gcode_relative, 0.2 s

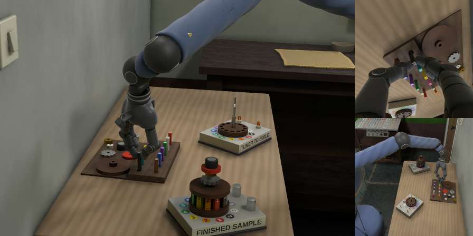R 918 88 79, -2 -31 -95, 76 -62 19, 15, tips 0 -12 176, 15 12 178, -15 39 178. Base. Camera 789 1602 718, 2 -94 -33, -100 -3 4

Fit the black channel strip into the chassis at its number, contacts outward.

G91 G1 X-6.5 Y-5.0 Z30.8 A0.0 B0.0 C-2.9 S0.2
